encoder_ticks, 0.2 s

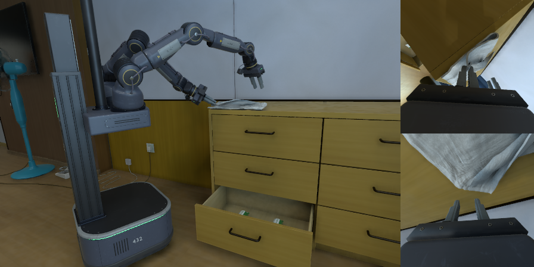R joints 5 58 -9 42 -5 50 -16, 757 -317 854, 48 5 -88, -9 100 0, 36. L joints -72 84 -54 98 -21 -31 3, 561 -152 771, 74 -42 -53, 65 24 72, 4. Torso joints 403. Camera -258 -1247 921, 53 81 -24, 83 -56 -5
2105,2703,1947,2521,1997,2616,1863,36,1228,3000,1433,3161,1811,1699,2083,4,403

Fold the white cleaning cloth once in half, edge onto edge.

2043,2751,1894,2524,1981,2557,2000,36,1228,3000,1433,3161,1811,1699,2082,0,403
